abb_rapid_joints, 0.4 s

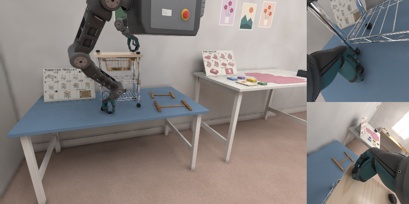R joints 93 11 -106 65 82 -111 151, 596 -138 445, 0 -1 -100, -17 -98 1, 22, tips 16 28 125, 24 65 125, 6 65 125, -10 43 56. L joints 33 25 -95 74 -1 -66 120, 420 154 18, 0 -1 -100, -87 -50 0, 42, tips 15 -18 124, 23 -75 126, 6 -76 125, -10 -40 66. Torso joints 448. Base. Camera -745 534 529, 78 -52 -34, -54 -84 2
T_ROB_R: MoveAbsJ [93.3,11.3,-106.3,64.7,81.9,-110.6,150.5], vmax, fine, tool0;
T_ROB_R: g_MoveTo 22.3;
T_ROB_R: Set_thumb [16.3,27.9,125.0];
T_ROB_R: Set_index [23.8,65.0,124.8];
T_ROB_R: Set_middle [5.8,65.4,125.0];
T_ROB_R: Set_ring [-9.9,43.3,56.0];
T_ROB_L: MoveAbsJ [33.4,25.2,-95.2,73.7,-0.6,-65.6,120.4], vmax, fine, tool0;
T_ROB_L: g_MoveTo 42.4;
T_ROB_L: Set_thumb [15.2,-18.2,124.5];
T_ROB_L: Set_index [23.5,-75.5,125.7];
T_ROB_L: Set_middle [6.3,-75.6,125.2];
T_ROB_L: Set_ring [-10.2,-40.1,65.7];
Set_torso [447.5];
Set_base [0.0,0.0,0.0];

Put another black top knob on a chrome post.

T_ROB_R: MoveAbsJ [93.4,11.4,-106.2,65.0,81.5,-110.5,149.8], vmax, fine, tool0;
T_ROB_R: g_MoveTo 8.2;
T_ROB_R: Set_thumb [16.2,32.5,124.2];
T_ROB_R: Set_index [23.0,63.1,124.3];
T_ROB_R: Set_middle [5.8,62.6,124.2];
T_ROB_R: Set_ring [-9.9,43.4,56.0];
T_ROB_L: MoveAbsJ [33.4,25.1,-95.2,73.5,-0.5,-65.4,120.4], vmax, fine, tool0;
T_ROB_L: g_MoveTo 32.9;
T_ROB_L: Set_thumb [15.2,-23.2,124.5];
T_ROB_L: Set_index [23.5,-69.5,125.7];
T_ROB_L: Set_middle [6.3,-70.6,125.2];
T_ROB_L: Set_ring [-10.2,-40.2,65.8];
